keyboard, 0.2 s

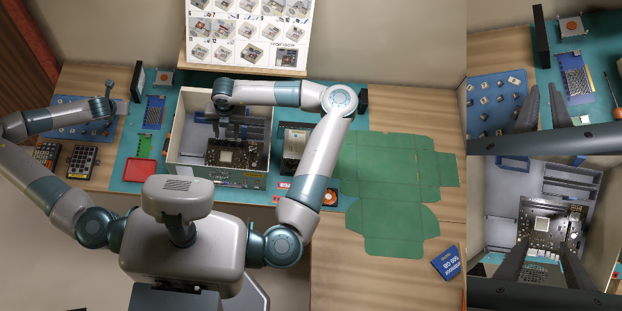R -39 1351 769, 0 100 0, 99 0 -11, 55. L -440 1423 937, 7 82 57, 99 0 -11, 18. Base. Camera 2401, -1 89 45, 100 1 0

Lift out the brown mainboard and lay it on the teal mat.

R> a1
